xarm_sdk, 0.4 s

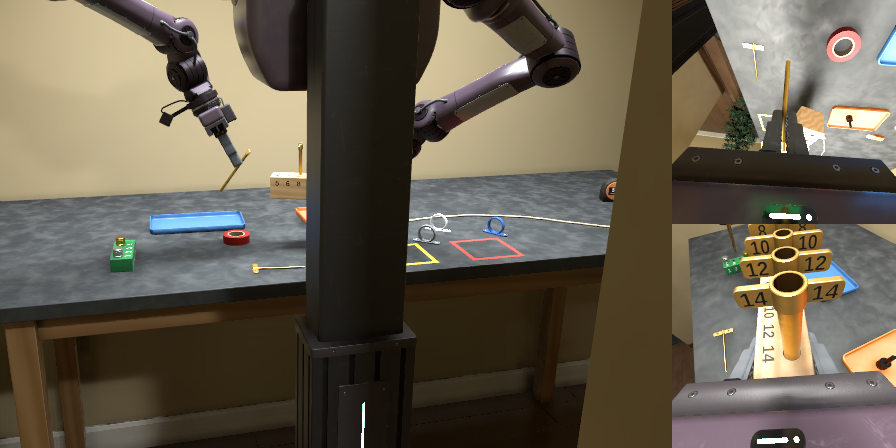R 434 -93 141, 29 80 -53, 94 -34 -1, 50. L 431 100 214, -15 -44 -88, 99 -11 -12, 5. Base. Camera -1028 300 543, 91 -27 -31, -27 -96 2
right.set_servo_cartesian([433.8, -92.9, 140.9, -179.5, -57.8, 69.6])
right.set_gripper_position(386)
left.set_servo_cartesian([431.0, 100.0, 214.5, -172.6, 27.1, 86.8])
left.set_gripper_position(38)
base.move(0.0, 0.0, 0.0)

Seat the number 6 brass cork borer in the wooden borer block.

right.set_servo_cartesian([433.8, -93.2, 142.0, -179.5, -58.0, 69.6])
right.set_gripper_position(308)
left.set_servo_cartesian([473.6, 45.4, 259.9, -174.8, 53.3, 77.9])
left.set_gripper_position(0)
base.move(0.0, -0.2, 0.0)
